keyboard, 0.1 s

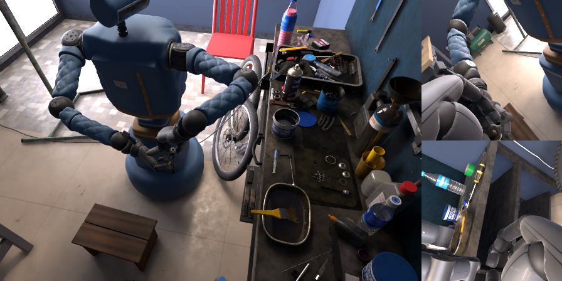R -136 792 592, 97 -4 23, 23 44 -87, 0, tips 17 36 108, 24 52 109, 6 45 63, -14 43 56. L -139 746 593, 0 100 0, 92 0 -38, 24, tips 16 -27 123, 25 -67 125, 6 -67 124, -13 -40 67. Camera 876, 0 76 65, 100 0 0

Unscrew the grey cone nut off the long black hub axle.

L> f1 e12
